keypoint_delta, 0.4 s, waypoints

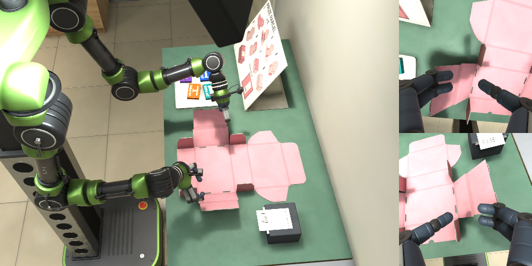R -36 1296 714, 53 85 5, -1 7 -100, 40, tips 0 -29 129, 12 28 130, -12 28 131. L 62 1299 1040, 14 99 -3, 17 -5 -98, 40, tips 0 29 129, 12 -28 130, -12 -28 131. Base. Camera 1434, -3 80 59, 100 3 0

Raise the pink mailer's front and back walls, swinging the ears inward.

R399590541563439496572431505t500500500i500500500m500500500 L583559454435504509447498501t500500500i500500500m500500500 B500500500
